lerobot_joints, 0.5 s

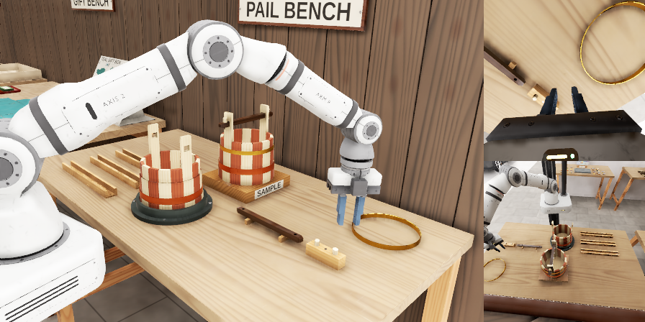R joints 36 59 64 -1 59 104, 611 -408 77, -4 0 -100, 65 -76 -3, 28. Torso joints 506. Base. Camera -257 -725 547, 76 55 -35, 59 -81 1
{"j1.pos": 36.1, "j2.pos": 59.1, "j3.pos": 63.8, "j4.pos": -1.4, "j5.pos": 59.2, "j6.pos": 104.2, "grip.pos": 25, "t1.pos": 506.3, "forward.pos": 0.0, "left.pos": 0.0, "turn_left.pos": 0.0}

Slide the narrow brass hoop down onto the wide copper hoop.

{"j1.pos": 33.8, "j2.pos": 70.0, "j3.pos": 47.3, "j4.pos": -0.3, "j5.pos": 62.7, "j6.pos": 95.2, "grip.pos": 25, "t1.pos": 506.4, "forward.pos": 0.3, "left.pos": 0.0, "turn_left.pos": 0.0}
